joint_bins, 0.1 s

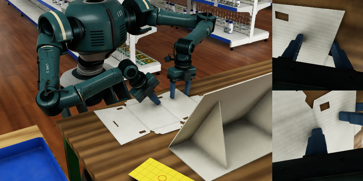R joints 52 29 -65 115 -116 71 -95, 395 31 15, 12 58 -81, 15 79 59, 0. L joints 83 44 -90 112 -94 84 -123, 409 145 15, -2 -7 -100, 19 98 -7, 61. Torso joints 355. Base. Camera 1284 -762 665, -71 55 -45, 62 78 -2

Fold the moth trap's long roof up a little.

128 128 128 128 128 128 128 0 128 130 131 128 132 127 125 138 128 128 128 128
